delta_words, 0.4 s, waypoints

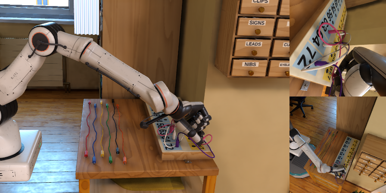R 248 597 1152, 66 73 -15, 23 0 97, 0, tips 24 54 154, 26 79 156, 9 64 89, -15 61 79, -31 59 72. Base. Camera 1438, 2 35 94, 100 -5 0

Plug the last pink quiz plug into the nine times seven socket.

R left 8 down 4 away 2 tipaway 0t502513494i502488494m500500500r500501500l501500500
